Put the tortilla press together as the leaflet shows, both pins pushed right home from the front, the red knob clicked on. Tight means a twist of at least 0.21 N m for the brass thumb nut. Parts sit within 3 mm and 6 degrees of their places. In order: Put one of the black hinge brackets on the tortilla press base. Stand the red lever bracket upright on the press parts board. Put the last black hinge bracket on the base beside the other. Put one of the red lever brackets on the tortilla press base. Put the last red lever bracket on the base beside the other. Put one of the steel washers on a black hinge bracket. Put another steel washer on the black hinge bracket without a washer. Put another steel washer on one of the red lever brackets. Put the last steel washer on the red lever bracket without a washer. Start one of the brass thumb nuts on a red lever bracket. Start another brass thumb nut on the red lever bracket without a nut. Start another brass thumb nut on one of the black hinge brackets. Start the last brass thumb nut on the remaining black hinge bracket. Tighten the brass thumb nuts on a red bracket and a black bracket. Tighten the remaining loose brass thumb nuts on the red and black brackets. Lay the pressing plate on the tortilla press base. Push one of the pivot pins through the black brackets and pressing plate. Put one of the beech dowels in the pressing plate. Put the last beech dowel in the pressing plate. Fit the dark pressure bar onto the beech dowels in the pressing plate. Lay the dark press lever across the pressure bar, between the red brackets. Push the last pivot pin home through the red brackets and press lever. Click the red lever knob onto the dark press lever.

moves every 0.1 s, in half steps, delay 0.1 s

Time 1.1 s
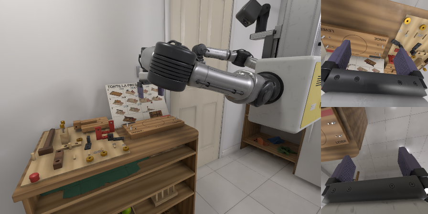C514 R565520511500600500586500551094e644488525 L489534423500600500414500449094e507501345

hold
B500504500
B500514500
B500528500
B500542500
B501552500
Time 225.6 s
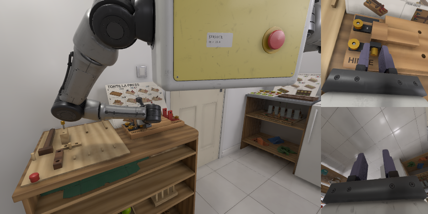C514 R612526460500600501490499599035e676478408 L471572442456547576587500550023e414533386

L435490450489498494500
L410498445480498488505e419436437
L398504443475500486500e413416427
L394506445473500485500e418404418
L394508445470500484500
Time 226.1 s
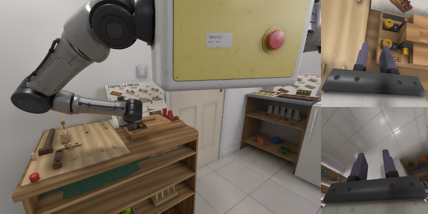C514 R612526460500600501490499599035e676478407 L451571427461562568586500550028e398520372

L395510447467500483500
L393510447465498482500
L393510446464498480500
L393510446466500479500
L393510446466500479500
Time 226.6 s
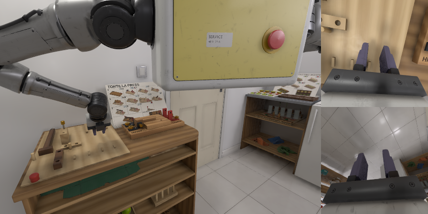C514 R612526460500600501490499599035e676478407 L422573412474586544586500551028e383492348

L395508447464500480500
L396508449467498481500
L393508447469498480500
L394506445469500482500
L395504447473500485500
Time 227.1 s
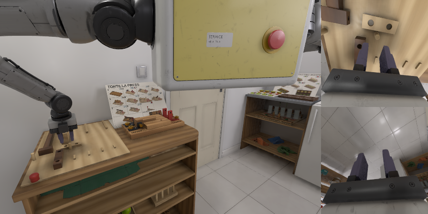C514 R612526460500600501490499599035e676478407 L396576399489598518586500551028e383475333

L401506451478500487500
L411504455484500491500
L430502463490500495500
L451500474
L473500485
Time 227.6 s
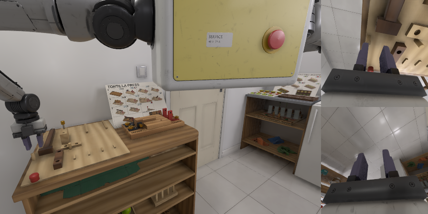C514 R612526460500600501490499599035e676478408 L369577385500600500586500552028e383471331

L489500494500500500500
hold
hold
L503518501
L503534501
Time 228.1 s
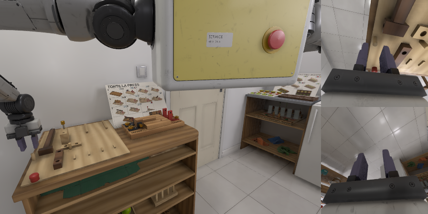C514 R612526460500600501490499599035e676478408 L367577384500600500586500552028e383471330

L503538501
L501532502
L500526500
L500522500
L500512500
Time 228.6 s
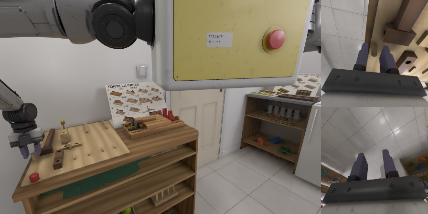C514 R612526460500600501490499599035e676478408 L368586384500600500586500552028e382476334

hold
L500500500
L500500500500500500472
hold
hold
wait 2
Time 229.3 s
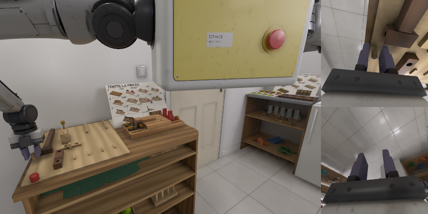C514 R612526460500600501490499599035e676478408 L367587384500600500586500552024e382477335

hold
hold
hold
L500480500
L501460504
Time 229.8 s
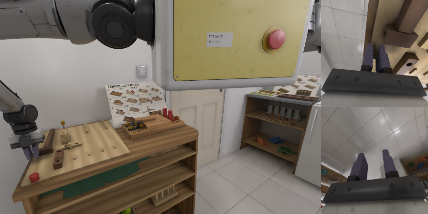C514 R612526460500600501490499599035e676478408 L368587384500600500586500552010e382477335

L505458519
L520464539
L544468562
L562470576500498500500
L575476582500496500500
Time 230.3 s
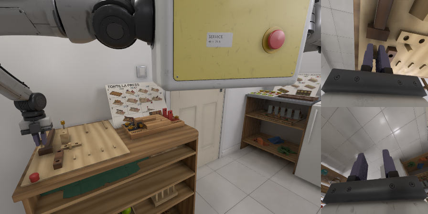C514 R612526460500600501490499599035e676478408 L372577392500600500586500552010e382474334

L582478582500494500500
L585482580500494500500
L586484578500494500500e500536556
L588486577500494500500
L588486577500494500500
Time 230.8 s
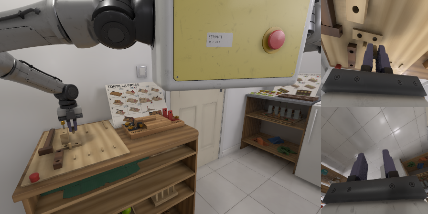C514 R612527460500600501490499599035e676478408 L396570416500600500583500556010e382483345

L589490574499494498500
L591490574501494497500
L591492574500494500500
L593494573500494500500
L593496573500492500500
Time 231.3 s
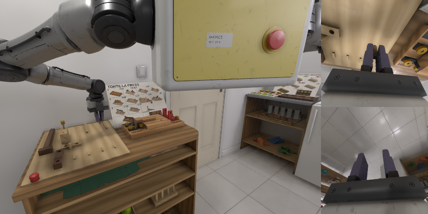C514 R612526460500600501490499599035e676478408 L418568435500600500579500561010e386494365

L594496568500492500500e540528590
L595498568502494499500e546526589
L595498568502494499500
L597502565500494500500
L598504564500494500500
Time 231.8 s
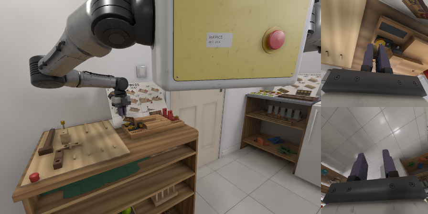C514 R612527460500600501490499599035e676478408 L446567456500600500575500566010e397503389

L600504562500494500500
L601506559
L603510559502496499500
L601514555502496499500
L593514545500496500500
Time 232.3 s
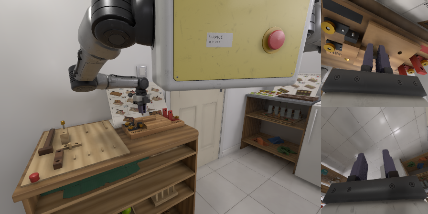C514 R612526460500600501490499599035e676478408 L473569473500600500572500570010e417510411

L579514536
L557512525
L538508515503500501500
L517504506
hold
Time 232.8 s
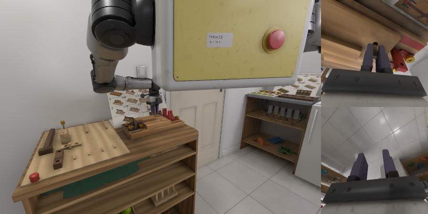C514 R612526460500600501490499599035e676478408 L490572481500600500571500571010e434514422

L500500500
L500500500
L500502500
L500508500
L500516500
L500516500
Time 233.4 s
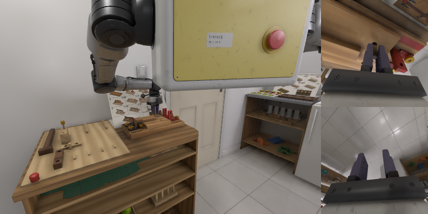C514 R612526460500600501490499599035e676478408 L490573481500600500571500571010e435514422

L500512500
hold
hold
hold
hold
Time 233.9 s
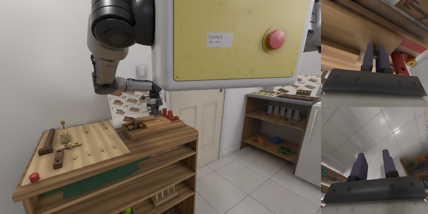C514 R612526460500600501490499599035e676478408 L490575481500600500571500571010e436515422

L500506500
L500510500
L500512500
L500510500
L500506500
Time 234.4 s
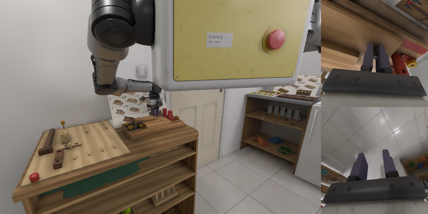C514 R612526460500600501490499599035e676478408 L490577481500600500571500571010e436516421

hold
hold
L500504500500500500510
hold
hold
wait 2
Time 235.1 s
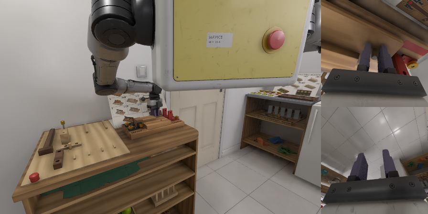C514 R612527460500600501490499599035e676478408 L490578481500600500571500571020e437517421

hold
L500486500
L500464500
L491454495
L479462485e465476494
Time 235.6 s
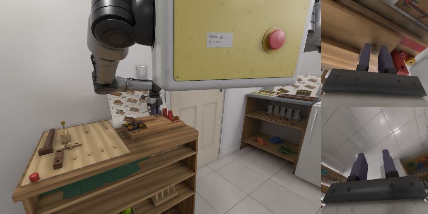C514 R612526460500600501490499599035e676478408 L490573481500600501571500571020e436515422

L456474466
L430484448
L413494433498500501508
L406500425
L406504425
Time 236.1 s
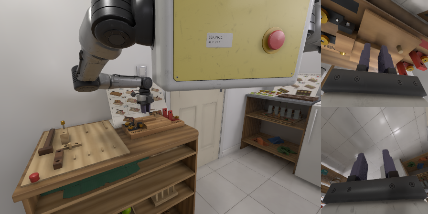C514 R612526460500600501490499599035e676478407 L476568470499600500571500571020e419511413

L403508424499500498500
L403508424
L404508426
L405508428498498501500
L404510426
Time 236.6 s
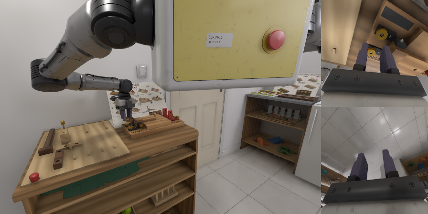C514 R612526460500600501490499599035e676478407 L448570447500600500571500571028e398506389

L403512424
L403512424
L404512426
L405512428
L404512426500498500500
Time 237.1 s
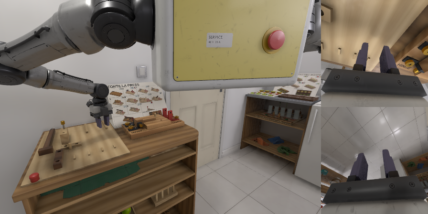C514 R612526460500600501490499599035e676478407 L424572429500600500570500571028e386496363

L404512426
L409512428
L419512437
L435510450
L456508464
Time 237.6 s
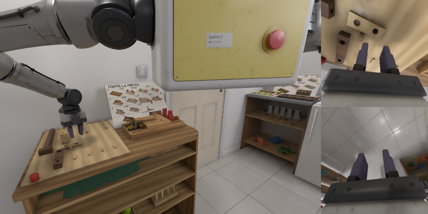C514 R612526460500600501490499599035e676478407 L398576408500600500569500572028e382484344

L475504480
hold
L498500501
hold
L500500500
L500510500
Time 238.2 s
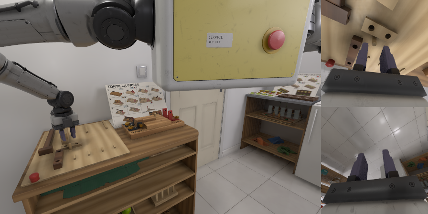C514 R612526460500600501490499599035e676478408 L394577404500600500570500572028e382481340

L500526500
L500534500
L499534498
L500530500
L500524500
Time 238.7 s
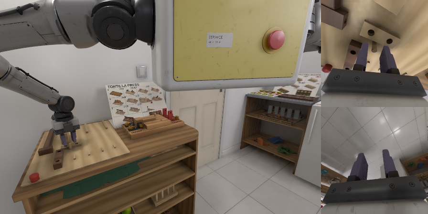C514 R612526460500600501490499599035e676478408 L394582404500600500570500572028e382484342

L500516500
hold
hold
L500500500500500500472
hold
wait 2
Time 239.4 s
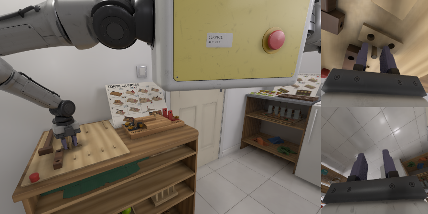C514 R612526460500600501490499599035e676478408 L394587404500600500570500572028e382486344

hold
hold
hold
hold
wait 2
L500478500
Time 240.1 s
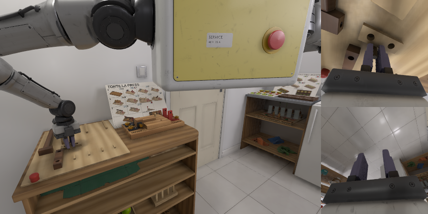C514 R612526460500600501490499599035e676478408 L394587404500600500570500572010e382486344

L504460499
L523456498
L548464501
L577468515
L599472528
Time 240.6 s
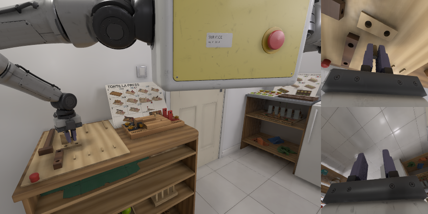C514 R612527460500600501490499599035e676478408 L399578404500600500569500572010e382482341

L611478536e504532548
L611482542
L612484549
L610488549500502500500
L611490553
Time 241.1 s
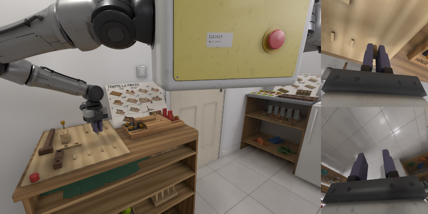C514 R612526460500600501490499599035e676478408 L427572414500600500569500572010e383491354

L609492554
L608494556
L605494560e552546600
L604498562
L602498563501502497500
